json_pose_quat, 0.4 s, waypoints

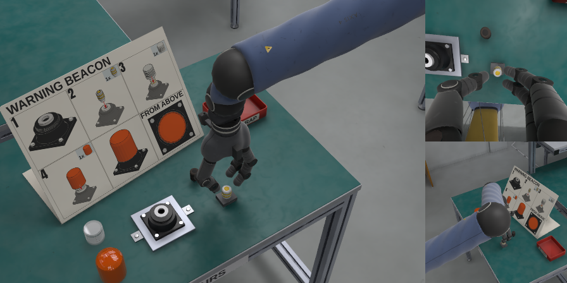R 696 -113 76, 0 0 -100, -3 -100 0, 29, tips 0 -26 177, 15 25 178, -15 25 178. Camera 89 351 1080, 54 -38 -75, -58 -81 -1
{"arm": {"position": [0.696, -0.113, 0.076], "rotation": [0.002, 1.000, -0.016, 0.000], "gripper": 0.029, "thumb": [0.000, -0.026, 0.177], "index": [0.015, 0.025, 0.178], "middle": [-0.015, 0.025, 0.178]}}

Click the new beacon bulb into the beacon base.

{"arm": {"position": [0.695, -0.113, 0.042], "rotation": [0.000, 1.000, -0.016, -0.001], "gripper": 0.028, "thumb": [0.000, -0.026, 0.176], "index": [0.015, 0.025, 0.177]}}
